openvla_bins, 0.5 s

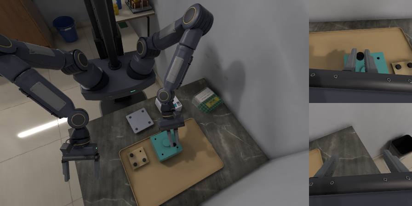R -272 277 576, 2 100 8, -100 2 -7, 99. L 90 183 694, 18 98 10, -97 19 -17, 16. Base. Camera 818, 5 -51 -86

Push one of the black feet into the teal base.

128 128 128 128 128 128 229 142 135 141 127 127 128 0 128 128 128
